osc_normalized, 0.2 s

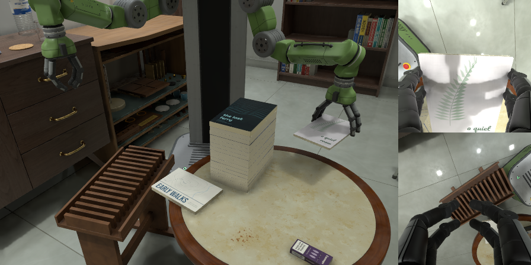R 477 -409 796, 0 0 -100, -75 67 0, 15, tips 18 -16 146, 18 16 146, -18 15 147, -18 -15 147. L 290 467 591, 0 -1 -100, 63 78 -1, 126, tips 19 73 146, 18 -72 147, -18 -72 147, -18 72 146. Base. Camera 1378 157 1150, -86 -15 -49, -15 99 -4

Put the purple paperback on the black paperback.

[0.000, 0.000, 0.000, 0.000, 0.000, 0.000, 0.75, 0.000, 0.000, 0.000, 0.000, 0.000, 0.000, 0.000, 0.000, 0.000, 0.000, 0.000, 0.000, 0.000, 0.000, 0.000, 0.000, 0.000, 0.000, -0.80, 0.000, 0.000, 0.000, 0.000, 0.000, 0.000, 0.000, 0.000, 0.000, 0.000, 0.000, 0.000, 0.000, 0.000, 0.000]
